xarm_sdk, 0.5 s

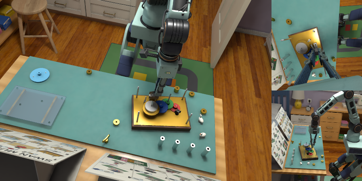R 440 88 117, 0 0 -100, -98 -22 0, 13. Base. Camera 980 57 772, -61 -7 -79, -22 97 9
arm.set_servo_cartesian([439.7, 88.1, 117.1, 179.8, -0.2, -77.3])
arm.set_gripper_position(80)
base.move(0.0, 0.0, 0.0)

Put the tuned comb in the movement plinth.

arm.set_servo_cartesian([441.1, 88.7, 110.9, 180.1, -1.2, -77.7])
arm.set_gripper_position(0)
base.move(-0.1, -0.1, 0.0)
